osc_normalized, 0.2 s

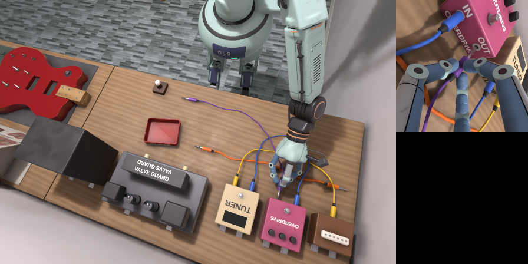R 602 269 45, 77 -6 -64, 24 -90 37, 11, tips 0 -14 146, 9 5 145, -14 8 147. Base. Camera 756 121 811, -33 -19 -93, -23 97 -12

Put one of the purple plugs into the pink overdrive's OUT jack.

[0.039, -0.001, 0.005, 0.000, 0.000, 0.000, 1.00, 0.000, 0.000, 0.000, 0.000, 0.000, 0.000, 0.005, 0.003, -0.007, 0.000, 0.000, 0.000]
